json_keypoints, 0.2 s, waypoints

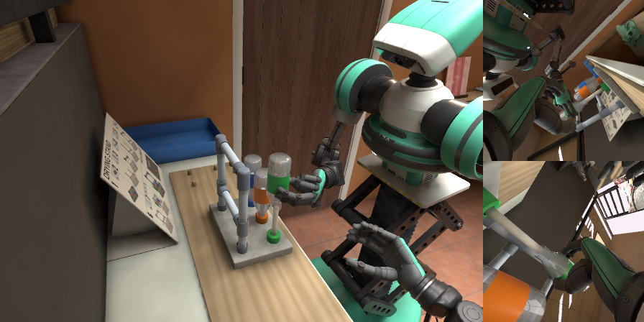R 498 42 217, 93 -27 27, 27 96 3, 46, tips 15 14 124, 24 75 125, 6 75 125, -10 42 56, -22 42 51. L 396 214 135, 74 -66 12, 66 75 1, 68, tips 14 -5 124, 21 -88 125, 4 -88 125, -13 -89 122, -27 -89 109. Camera 811 553 639, -33 -79 -51, -92 38 1
{"right": {"points": [386.6, 74.0, 184.5, 488.7, 10.2, 215.8, 506.5, 73.5, 217.7], "thumb": [14.7, 14.3, 124.4], "index": [23.8, 74.7, 125.2], "middle": [6.3, 75.4, 125.4], "ring": [-9.9, 42.0, 56.1], "little": [-22.1, 42.0, 50.7]}, "left": {"points": [307.4, 293.5, 119.7, 425.5, 247.3, 135.3, 367.1, 181.3, 134.0], "thumb": [14.5, -5.0, 124.4], "index": [21.3, -88.3, 125.1], "middle": [4.3, -87.9, 125.2], "ring": [-12.8, -89.0, 121.9], "little": [-27.3, -88.8, 109.3]}}

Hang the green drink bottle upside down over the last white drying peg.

{"right": {"points": [386.3, 73.6, 122.9, 489.9, 17.2, 156.9, 504.1, 66.6, 156.6], "thumb": [15.2, 25.8, 123.3], "index": [22.9, 69.0, 124.6], "middle": [5.7, 69.5, 124.3], "ring": [-10.0, 42.1, 55.9], "little": [-21.7, 42.0, 50.6]}, "left": {"points": [306.8, 293.3, 120.1, 425.2, 247.5, 135.1, 367.1, 181.5, 133.7], "thumb": [14.5, -4.9, 124.3], "index": [21.3, -87.7, 125.0], "middle": [4.3, -87.2, 125.2], "ring": [-12.7, -89.2, 121.9], "little": [-27.6, -90.6, 108.7]}}
